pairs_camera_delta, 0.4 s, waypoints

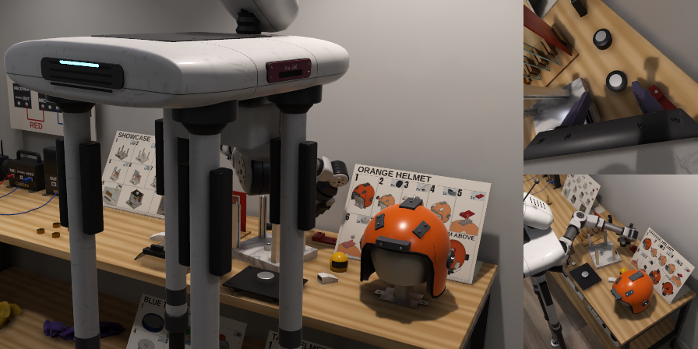R 130 144 2066, -45 65 61, 81 3 58, 74. Base. Camera 752, 2 -97 -26

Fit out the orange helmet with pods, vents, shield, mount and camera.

position x=-1 y=+24 z=+13 rotation rx=+8.8 ry=-9.5 rz=-6.9
